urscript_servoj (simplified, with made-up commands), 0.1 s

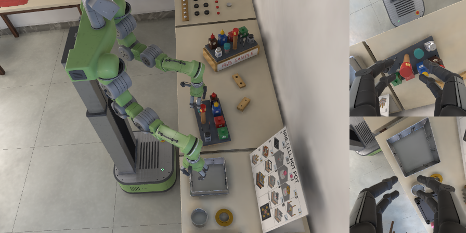R joints 45 2 86 28 113 156 91, 411 -529 228, 0 0 -100, 92 -39 0, 40, tips 19 -28 146, 18 28 147, -18 28 146, -18 -28 146. L joints -39 3 88 19 56 -142 -16, 450 -107 210, 0 0 -100, 35 94 0, 62, tips 18 40 146, 18 -38 146, -18 -34 146, -18 34 146. Torso joints 736. Base. Camera 464 -1173 1612, -8 57 -82, 99 -1 -11
right: servoj([0.7883, 0.0307, 1.4973, 0.4894, 1.9795, 2.7173, 1.5892])
right: rq_move(174)
right: set_thumb([0.019, -0.028, 0.146])
right: set_index([0.018, 0.028, 0.147])
right: set_middle([-0.018, 0.028, 0.146])
right: set_ring([-0.018, -0.028, 0.146])
left: servoj([-0.6891, 0.0499, 1.5351, 0.3352, 0.9690, -2.4784, -0.2736])
left: rq_move(130)
left: set_thumb([0.018, 0.040, 0.146])
left: set_index([0.018, -0.038, 0.146])
left: set_middle([-0.018, -0.034, 0.146])
left: set_ring([-0.018, 0.034, 0.146])
set_torso([0.736])
set_base([0.000, 0.000, 0.0000])

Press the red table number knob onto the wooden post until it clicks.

right: servoj([0.7879, 0.0306, 1.4938, 0.4926, 1.9811, 2.7151, 1.5914])
right: set_thumb([0.018, -0.028, 0.146])
right: set_middle([-0.018, 0.028, 0.147])
left: servoj([-0.7126, -0.2299, 1.6767, 0.4642, 0.9602, -2.4687, -0.2849])
left: rq_move(134)
left: set_thumb([0.018, 0.039, 0.146])
left: set_index([0.018, -0.038, 0.147])
left: set_middle([-0.018, -0.037, 0.146])
left: set_ring([-0.018, 0.037, 0.146])
